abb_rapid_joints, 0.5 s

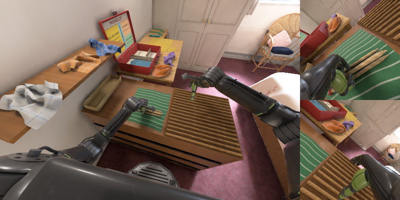R joints 72 37 -74 96 45 -76 58, 580 -147 868, 0 0 -100, 100 0 0, 96, tips 15 -12 123, 21 106 124, 4 106 125, -13 107 122, -28 104 102. L joints 17 17 -27 103 9 -75 25, 496 140 707, 0 0 -100, -100 10 -1, 1, tips 17 -34 106, 18 -57 108, 7 -44 64, -10 -42 58, -22 -41 52. Torso joints 352. Base. Head 12 50. Camera 98 16 1316, 63 13 -77, 21 -98 0
T_ROB_R: MoveAbsJ [72.3,36.6,-73.6,95.5,45.4,-76.3,58.1], vmax, fine, tool0;
T_ROB_R: g_MoveTo 96.0;
T_ROB_R: Set_thumb [14.9,-12.1,123.1];
T_ROB_R: Set_index [21.1,105.6,124.2];
T_ROB_R: Set_middle [4.0,106.3,125.3];
T_ROB_R: Set_ring [-12.5,106.7,121.6];
T_ROB_R: Set_little [-28.1,104.4,102.2];
T_ROB_L: MoveAbsJ [16.7,17.4,-26.9,103.1,8.6,-75.2,24.9], vmax, fine, tool0;
T_ROB_L: g_MoveTo 1.2;
T_ROB_L: Set_thumb [17.4,-34.1,106.1];
T_ROB_L: Set_index [18.5,-56.5,108.1];
T_ROB_L: Set_middle [6.8,-44.2,64.5];
T_ROB_L: Set_ring [-9.9,-42.1,57.5];
T_ROB_L: Set_little [-21.8,-41.4,52.3];
Set_torso [352.0];
Set_base [0.0,0.0,0.0];
Set_head [11.9,50.0];

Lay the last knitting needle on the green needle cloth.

T_ROB_L: MoveAbsJ [16.6,17.4,-27.0,102.7,8.5,-74.8,24.9], vmax, fine, tool0;
T_ROB_L: g_MoveTo 3.8;
T_ROB_L: Set_thumb [17.4,-32.3,105.9];
T_ROB_L: Set_index [18.1,-58.0,108.0];
T_ROB_L: Set_middle [6.8,-44.1,64.1];
T_ROB_L: Set_ring [-10.4,-42.0,57.5];
T_ROB_L: Set_little [-22.0,-41.9,52.3];
Set_base [-0.2,0.0,0.0];
Set_head [11.8,50.0];
